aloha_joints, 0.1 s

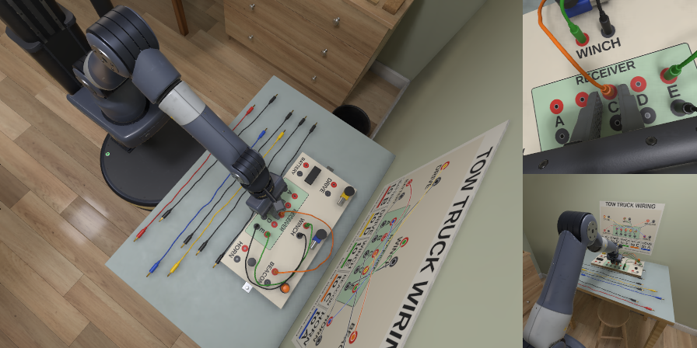R joints 0 46 71 0 30 0, 709 1 46, 55 0 -84, 0 -100 0, 21. Torso joints 384. Base. Camera 708 -175 831, -13 29 -95, 80 59 7
[-0.001, 0.801, 1.244, 0.002, 0.518, 0.006, 0.19, 0.384, 0.000, 0.000, 0.000]

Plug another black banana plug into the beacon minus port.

[-0.004, 0.749, 1.252, -0.010, 0.583, -0.016, 0.19, 0.385, 0.000, 0.000, 0.000]
